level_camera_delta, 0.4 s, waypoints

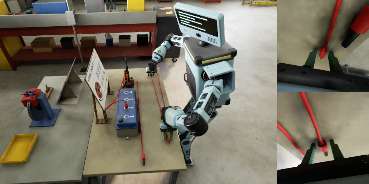R 117 1067 1570, -4 91 42, -100 0 -9, 41. L 198 1067 754, 5 91 -42, 100 -1 10, 34. Base. Camera 1083, -1 64 77, 100 1 0

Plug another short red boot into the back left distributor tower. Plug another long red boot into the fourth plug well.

R500500500500501500460 L500500500500501500466 B499500500
